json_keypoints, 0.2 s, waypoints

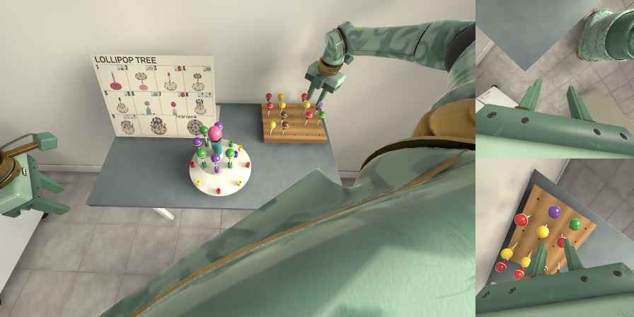R 401 -576 142, 0 0 -100, -98 -18 0, 32. L 432 219 233, 0 0 -100, -100 -2 0, 48. Base. Head -33 60. Camera 103 -37 638, 42 -28 -86, -55 -83 0
{"right": {"points": [401.0, -575.9, 262.3, 427.0, -571.0, 142.4, 375.8, -580.4, 142.2]}, "left": {"points": [432.3, 219.8, 353.4, 398.3, 218.6, 233.4, 466.2, 220.0, 233.4]}, "base": [0.0, 0.0, 0.000], "head": [-0.583, 1.040]}

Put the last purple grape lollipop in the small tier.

{"right": {"points": [397.0, -617.7, 252.4, 423.3, -613.5, 132.5, 372.1, -622.8, 132.2]}, "left": {"points": [432.4, 219.8, 353.3, 398.3, 218.7, 233.3, 466.2, 220.1, 233.2]}, "base": [0.0, -0.1, 0.000], "head": [-0.580, 1.041]}
